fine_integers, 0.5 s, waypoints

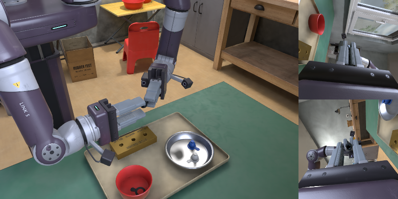R 470 128 162, 5 100 0, -1 0 -100, 27. L 460 171 162, 63 -77 0, 0 0 100, 8. Camera 860 -134 531, -64 49 -59, 61 80 0
46983,12784,16222,-15710,461,-283,2747,46043,17120,16195,15048,5416,5348,810

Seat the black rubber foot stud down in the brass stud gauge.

47081,13849,16207,-15726,477,-300,2747,46059,17119,16211,15047,5409,5346,0
